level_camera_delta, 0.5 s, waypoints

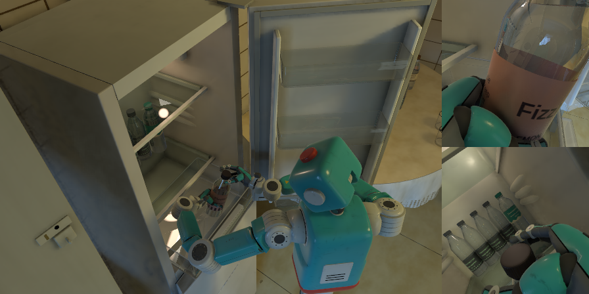R -49 876 784, -98 -8 -19, -19 -4 98, 47, tips 10 2 82, 15 59 83, 4 59 83, -6 27 44, -14 26 40. L -71 1006 787, 83 55 3, 3 1 -100, 46, tips 9 -3 82, 13 -61 84, 2 -57 84, -9 -59 81, -19 -60 72. Camera 2143, -5 69 72, 100 7 0

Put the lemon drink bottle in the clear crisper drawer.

R499501502500500500501t499500499i500500500m500500500r500499500l500500500 L500499501500500501485t504455484i500515501m501516496r501510499l501504501
